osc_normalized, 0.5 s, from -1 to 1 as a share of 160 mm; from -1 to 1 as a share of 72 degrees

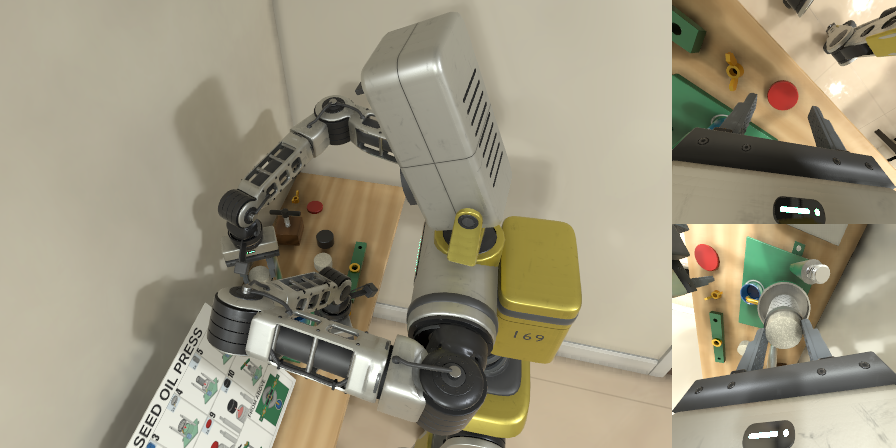R 462 -66 186, 0 0 -100, 89 46 0, 48. L 276 -21 48, 0 0 -100, -46 89 0, 72. Base. Camera 79 511 1049, 21 -64 -74, -97 -24 -7

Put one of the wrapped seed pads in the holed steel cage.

[0.001, 0.001, -0.026, 0.000, 0.000, 0.000, -0.08, 0.000, 0.000, 0.000, 0.000, 0.000, 0.000, -0.31, 0.000, 0.000, 0.000]
